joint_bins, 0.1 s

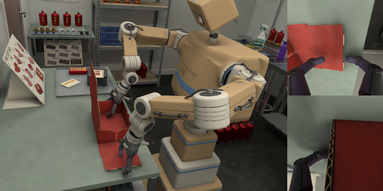R joints 100 13 -120 107 -62 -30 92, 454 -145 4, 50 1 -87, -1 100 1, 23, tips 0 -20 130, 0 19 131. L joints 100 36 -114 99 -54 -1 60, 454 221 12, 20 -20 -96, 5 98 -20, 48, tips 0 33 130, 0 -32 130. Torso joints 457. Base. Camera 640 884 685, -31 -83 -47, -95 30 10

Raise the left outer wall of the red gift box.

128 128 128 128 128 128 128 69 128 128 128 128 128 128 127 127 128 127 128 128 128 98 128 128 128 128 128 128 128 128 128 128
